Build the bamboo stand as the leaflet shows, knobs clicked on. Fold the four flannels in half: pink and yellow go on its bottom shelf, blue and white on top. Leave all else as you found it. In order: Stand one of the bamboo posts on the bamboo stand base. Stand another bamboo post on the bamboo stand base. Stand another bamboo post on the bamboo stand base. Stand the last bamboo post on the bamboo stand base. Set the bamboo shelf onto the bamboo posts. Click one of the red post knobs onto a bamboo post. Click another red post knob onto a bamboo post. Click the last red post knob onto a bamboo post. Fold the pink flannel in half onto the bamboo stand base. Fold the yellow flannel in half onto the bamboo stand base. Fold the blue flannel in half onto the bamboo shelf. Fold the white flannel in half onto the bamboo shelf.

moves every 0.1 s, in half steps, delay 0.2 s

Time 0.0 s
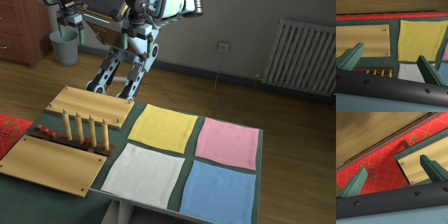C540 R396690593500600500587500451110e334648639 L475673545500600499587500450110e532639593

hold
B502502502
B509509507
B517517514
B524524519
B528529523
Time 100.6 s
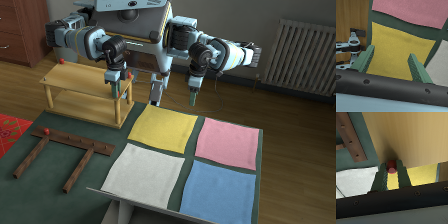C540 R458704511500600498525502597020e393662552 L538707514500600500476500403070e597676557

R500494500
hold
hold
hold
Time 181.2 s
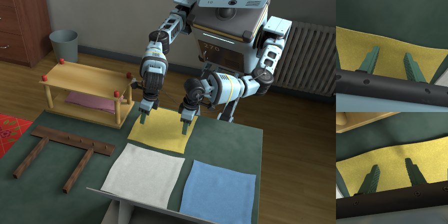C540 R486743518484599504529501596054e498688593 L533743503496600500471499404051e607693531

R498508500 L500508500
hold
R500500500500500500497
R500500500500500500508
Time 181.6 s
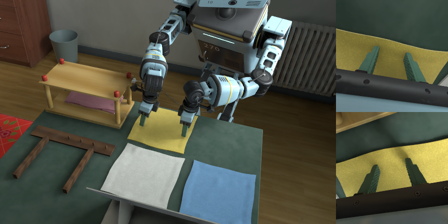C540 R486745517484599504529501596054e499688592 L533745503496600501471499404051e607694531

hold
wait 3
R500502500 L500502500
R500504502 L500504500
R500506502 L500506500
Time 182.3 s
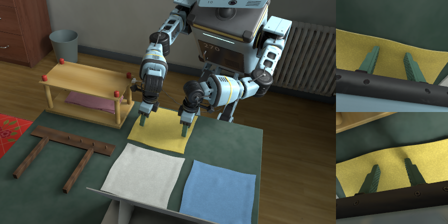C540 R486745517484599504529501596051e499688592 L533745503495600500471499404051e607694531

L498506500
R498506500502500500490 L498508500500500500490
R498508500502500500490 L500508500500500500490
R500506502500500500490 L500508500500500500490
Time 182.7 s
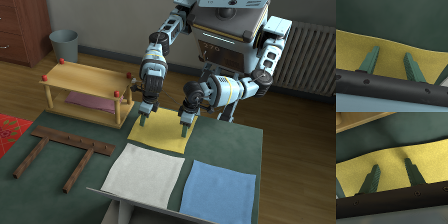C540 R486745518484599504529501596051e499689592 L533746503496600501471499404051e606694531

R498506502500500500496 L498508498500500500496
R498508500
hold
R498508500500500500490 L500506498500500500490
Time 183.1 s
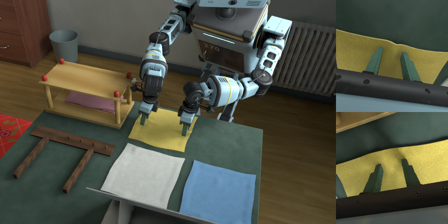C540 R486745518484599504529501596040e499689592 L533746503496600501471499404037e606695531

R498508500500500500490
R498508500500500500494 L498508498
L498508498500500500496
hold
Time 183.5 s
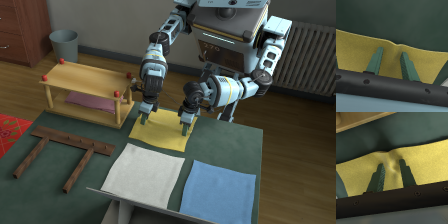C540 R486745518484599504529501596031e498689593 L533746503495600501471500404028e606695531

hold
R498508500502500500490 L500508498500500500490
R498508500502500500490 L500508498500500500490
R498510500500500500494 L500508498500500500494
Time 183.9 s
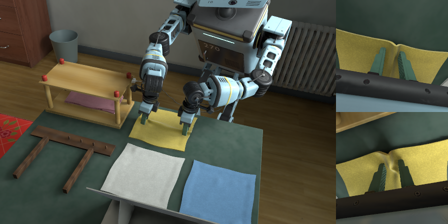C540 R486745518484599504529501596020e499689592 L533746503495600501471500404020e606695531

R498508500
hold
hold
R498508500502502500493 L500508498500500500493
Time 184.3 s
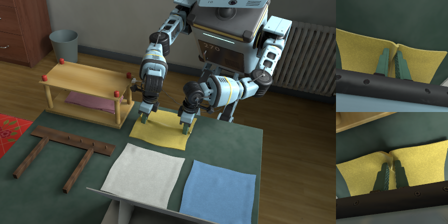C540 R486745518484599504529501596014e498689593 L533746503495600501471500404014e606695531

R498508500502502500493 L500508498500500500493
hold
L500508500500500498500
hold
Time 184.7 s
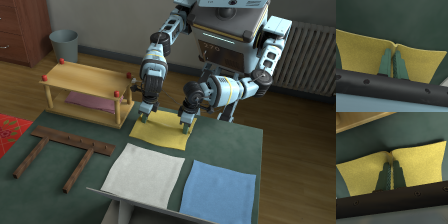C540 R486745518485599505530500595008e500689592 L533746503495600501471499404007e606695531

L500510500
hold
L500508500
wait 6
L500510500
hold
L500508500
hold
hold
hold
hold
hold
L500510500
hold
hold
R498510498 L500508500
hold
R498508498
hold
hold
L500510500
hold
L500508500
hold
hold
hold
hold
L500510500
hold
hold
L500508500
hold
hold
hold
hold
L500510500
hold
hold
L500508500
hold
hold
hold
L500510500
hold
hold
hold
R498504498 L502506500
R498500498 L502500500
R498490498 L502492500
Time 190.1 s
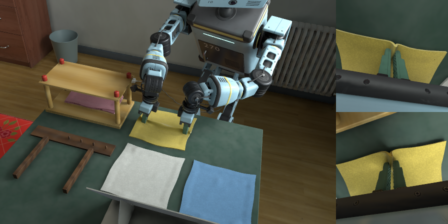C540 R486745518484599505530500595008e500689592 L533746503495600501471499404007e606695531

R500480498 L502482500
R500470500498500502490 L502470498
R502462500 L504462499
R504456501 L506456501
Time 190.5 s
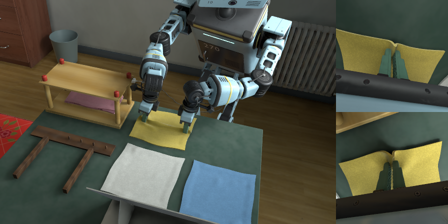C540 R487743518484599504530500595005e498687593 L533743503496600501471500404006e606693531

R506454501 L508452502
R508450502 L510448502
R508448502 L510446502
R507444504 L510444502
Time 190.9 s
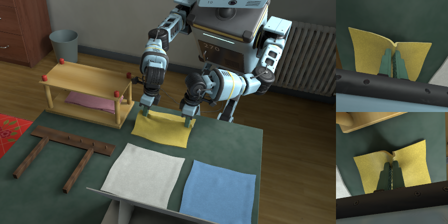C540 R488733518484599504530501595005e497682593 L534733503495600501471500404006e608688530

R507446504 L510446502
R507450504498500502500 L509450504498500500500e509466496
R509458506495500503500 L511456506496500501500e511474494
R508468512489500506500 L511466508489500504500e526484491
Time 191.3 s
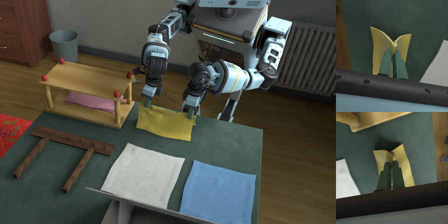C540 R490721518484599503530501595005e497676593 L536721504495600501471499404006e609682529

R509478516482502507500e435494536 L510478512484502507500e531498488
R510490520478502510500e430500543 L509488514478502510500e537506487
R512494523475502511500e436504544 L509494514475502511490e544504487
R511500525473502513500 L511498517473504511500
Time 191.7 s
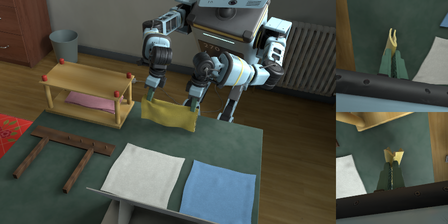C540 R492714521480598493530513595005e484674600 L538714506491599491470489405006e616681527

R511498525473502513500 L511496517473504511500
R511498525473504513500 L508496518475502513500
R511498525473504513500 L510496519475502513500
R511496525473502513500 L510496519473502511500
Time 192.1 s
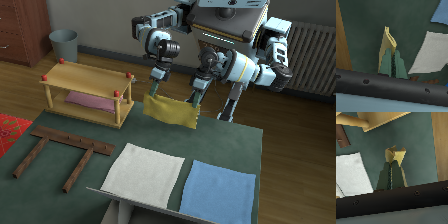C540 R494713526471592474529534589005e473676609 L540713510483594471470467410004e625682525

R511496525473502513500 L509494516473502511500
R511496525473502511500 L509494516473502513500
R513494525473502511500 L510494519473504513500
R513492525473502513500 L510494519473504513500
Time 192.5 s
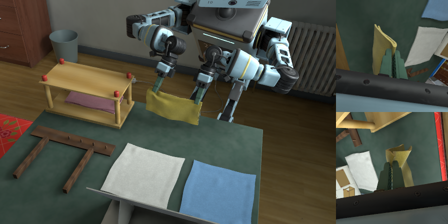C540 R497712532462582456527555579005e467678615 L542712514474584453473447420004e630683524

R511494525473504513500e486500518 L511494517473502511500
R510496522473504513500 L509496514473500511500
R508496518472504515500 L508496512471502512500
R507500514472502515500 L506500509471502512500
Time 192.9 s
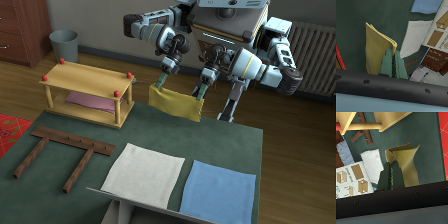C540 R500711537455568441523572566005e464679618 L544710517466570437477429433004e633684524

R504502511473502513500 L505500507473502513500e506504499
R502502511473504513500 L503502507473502513500
R504502509473504513500 L503502505473502513500
R505502507473502513500 L505502505473502511500
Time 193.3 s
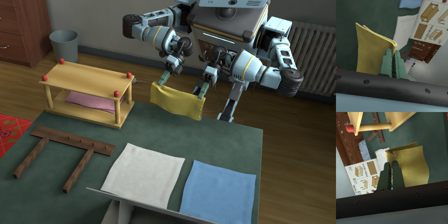C540 R501711541448547429516587546005e463682619 L545710520458549424485413452004e635686524

R504504509473502513500 L505502505473502511500
R504502511473502513500 L503502507473502513500
R504502511473504513500e508512489 L503502507471502512500
R506502509472504515500 L505502507471502512500
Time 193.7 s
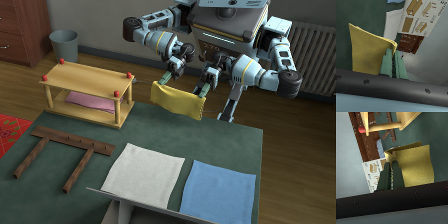C540 R502711543444530423509595530005e464686618 L546711521454532417491406468004e635689524

R506502509472502515500 L505502507473502513500
R506502511473502513500 L505500507473502513500e494510501
R505500513471502512500 L505500507473502513500
R506502511471502512500 L504502509473502513500
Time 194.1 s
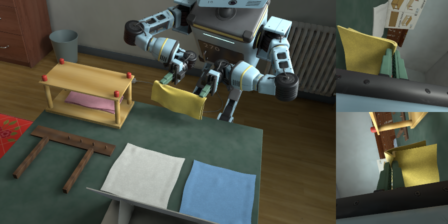C540 R504712545441505420499600507005e466689616 L547711523451507413500400492004e634693524

R506502511473504513500e511548498 L504502509473502513500
R506502511473504513500e507576514 L506502509473502513500e497526505
R505504513473502513500e506578520 L504502509473502513500e505538507
R505504513475502511500e507562516 L504502509475502511500e509544508
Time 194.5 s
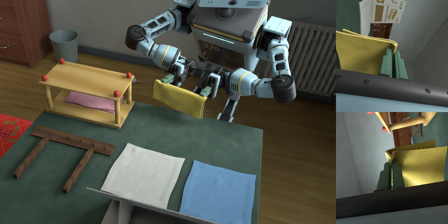C540 R505712547440486422492599489005e469700616 L548711524450487414508401510004e632697525

R506502511478502510500e508546510 L504500509478502510500e511540508
R504500509484502509500e507528508 L505500507484502507500e511530506
R501500504491500506500e503516505 L503500505491502504500
R500500502496500501500 L502500500495500503500
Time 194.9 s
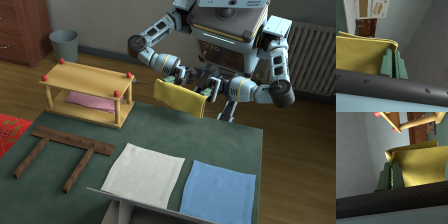C540 R506713550440467427484594471005e470710618 L549712527450468419516405527004e634705527

hold
hold
L500500500
hold
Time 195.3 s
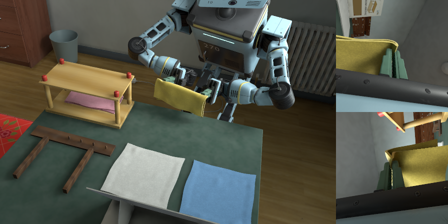C540 R506713551441465427483594469005e470711619 L549712527451466420517406529004e634706527

hold
hold
hold
hold
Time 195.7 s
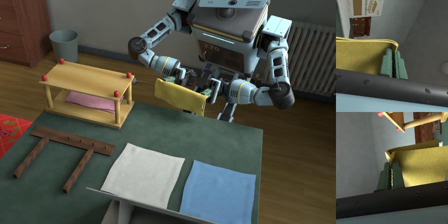C540 R506713551441465427483594469005e470711619 L549712527451466420517406529004e634706527

hold
hold
hold
hold
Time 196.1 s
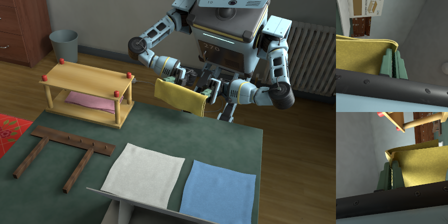C540 R506713551441465427483594469005e470711619 L549712527451466420517406529004e634706527

hold
hold
hold
hold
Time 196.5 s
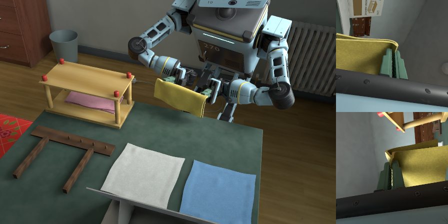C540 R506713551441465427483594469005e470711619 L549712527451466420517406529004e634706527

hold
hold
hold
hold
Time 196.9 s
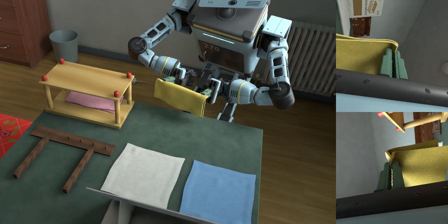C540 R506713551441465427483594469005e470711619 L549712527451466420517406529004e634706527

hold
hold
hold
B500498500
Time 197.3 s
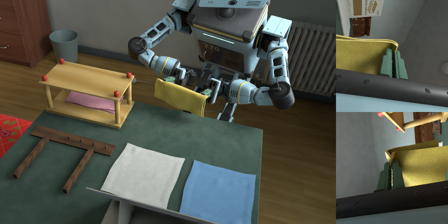C540 R506713551441465427483594469005e470711619 L549712527451466420517406529004e634706527

B500496501
B500493502
B500490503
B500488504
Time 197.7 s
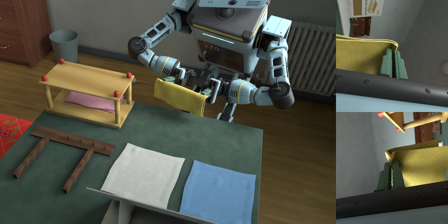C540 R505713551441465427483594469005e469711619 L548712527451466420517406529004e633706528

B501486504
B501483504
B500481505
B500479506
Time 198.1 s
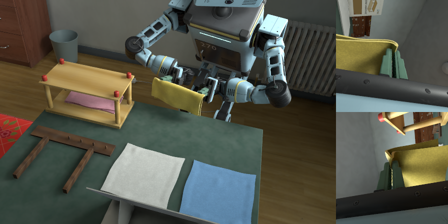C540 R502712553441465427483594469005e464711621 L545712529452466419517406529004e629706531

B500477507
B501475507
B501473507
B501471508
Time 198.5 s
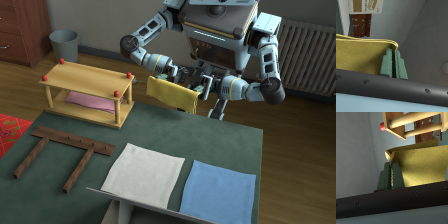C540 R495713555443465426484594469005e456711623 L539712533453466418516406530004e623706537

B501470509
B501468509
B501467509
B501465509
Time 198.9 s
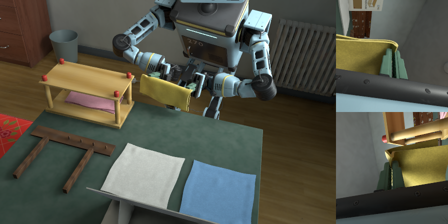C540 R487713559445465424485594468005e445711625 L530712537455466417515406530004e615706544

B501464510
B501463510
B501463511
B501462511
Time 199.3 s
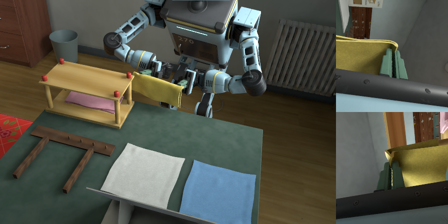C540 R476713563447465423486594468005e432711628 L520712543458466416515406531004e604706551

B501461511
B501460511
B501460511
B501460511
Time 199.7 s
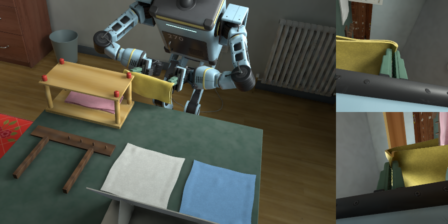C540 R464713567450465421487594468005e418711631 L509712548460466415514406531004e593706560

B501460511
B501460511
B501460511
B501461511
